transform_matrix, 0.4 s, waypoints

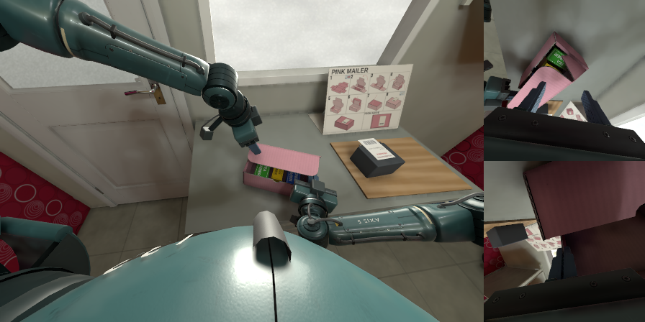R 445 -174 117, 96 -20 -18, 21 98 3, 1. L 470 24 218, 36 -30 -88, 90 36 25, 69. Base. Head 7 49. Camera 107 10 534, 66 9 -75, 13 -99 0
right matrix: -0.165 0.209 0.964 0.445 0.071 0.977 -0.200 -0.174 -0.984 0.035 -0.176 0.117; gripper: 0.001
left matrix: -0.238 0.901 0.364 0.470 0.885 0.355 -0.300 0.024 -0.400 0.251 -0.882 0.218; gripper: 0.069
base: 0.000 0.000 0.000
head: 0.130 0.849

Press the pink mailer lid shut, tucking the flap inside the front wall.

right matrix: -0.158 0.210 0.965 0.445 0.071 0.977 -0.201 -0.174 -0.985 0.037 -0.169 0.117; gripper: 0.000
left matrix: -0.089 0.980 0.178 0.467 0.975 0.122 -0.188 -0.018 -0.206 0.157 -0.966 0.217
head: 0.132 0.849
